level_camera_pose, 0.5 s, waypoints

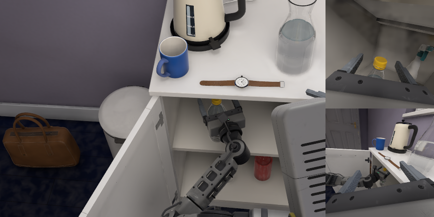R 227 1076 757, -80 14 58, 52 -33 79, 110. L 24 1301 996, -25 0 97, 97 -1 25, 91. Camera 1503, -9 80 60, 99 11 0
R557769439420514558552467579110 L506825499475500597597499525091

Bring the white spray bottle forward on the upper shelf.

L516830487484506599599500516091
